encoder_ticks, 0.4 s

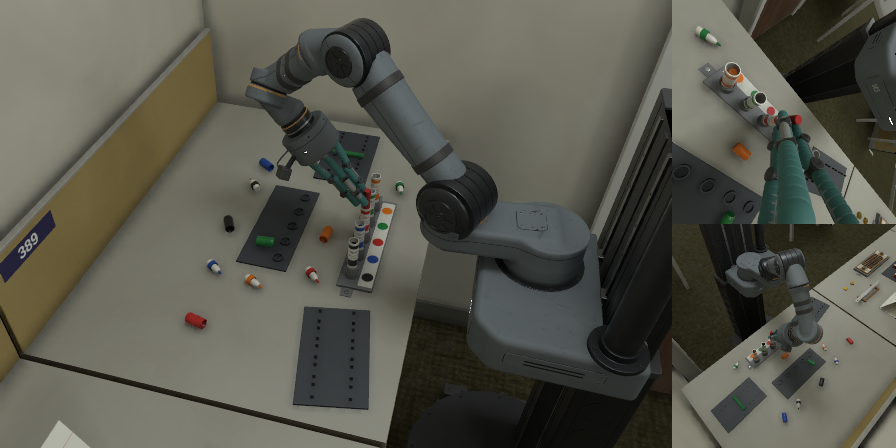R joints -6 29 42 91 -47 100 40, 409 -159 874, -63 -4 -77, -77 -6 63, 17. Torso joints 672. Base. Camera 223 851 1705, 17 -73 -66, -97 -26 3
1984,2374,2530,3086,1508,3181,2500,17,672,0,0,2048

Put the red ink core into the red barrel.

1979,2381,2542,3091,1519,3153,2516,13,672,0,0,2048
